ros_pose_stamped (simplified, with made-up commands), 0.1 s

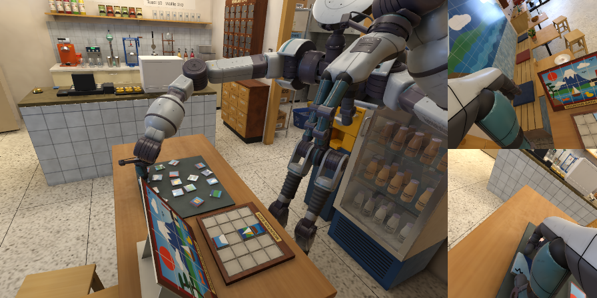R 764 -410 15, -1 -1 -100, -26 -96 1, 26, tips 24 26 133, 25 90 135, 9 55 92. L 648 304 505, 0 0 -100, -100 0 0, 119, tips 22 14 152, 30 -130 154, 6 -130 154. Base. Camera 1091 474 666, -60 -65 -47, -75 66 5
right_pose: {position: {x: 0.7643, y: -0.4104, z: 0.0149}, orientation: {x: 0.991, y: -0.132, z: -0.003, w: 0.004}}
right_gripper: {position: 0.0265}
right_thumb: {thumb_x: 0.0240, thumb_y: 0.0256, thumb_z: 0.1333}
right_index: {index_x: 0.0248, index_y: 0.0904, index_z: 0.1349}
right_middle: {middle_x: 0.0087, middle_y: 0.0546, middle_z: 0.0925}
left_pose: {position: {x: 0.6480, y: 0.3041, z: 0.5054}, orientation: {x: -0.707, y: 0.708, z: 0.001, w: 0.001}}
left_gripper: {position: 0.1190}
left_thumb: {thumb_x: 0.0215, thumb_y: 0.0137, thumb_z: 0.1519}
left_index: {index_x: 0.0299, index_y: -0.1296, index_z: 0.1536}
left_middle: {middle_x: 0.0058, middle_y: -0.1301, middle_z: 0.1545}
base: {forward: 0.0000, left: 0.0000, turn_left: 0.000}

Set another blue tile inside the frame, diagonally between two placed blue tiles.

right_pose: {position: {x: 0.7644, y: -0.4104, z: 0.0129}, orientation: {x: 0.991, y: -0.132, z: -0.002, w: 0.004}}
right_gripper: {position: 0.0190}
right_thumb: {thumb_x: 0.0240, thumb_y: 0.0306, thumb_z: 0.1333}
right_index: {index_x: 0.0253, index_y: 0.0844, index_z: 0.1349}
right_middle: {middle_x: 0.0087, middle_y: 0.0546, middle_z: 0.0926}
left_pose: {position: {x: 0.6479, y: 0.3042, z: 0.5050}, orientation: {x: -0.707, y: 0.708, z: 0.002, w: 0.001}}
base: {forward: 0.0001, left: 0.0000, turn_left: 0.000}
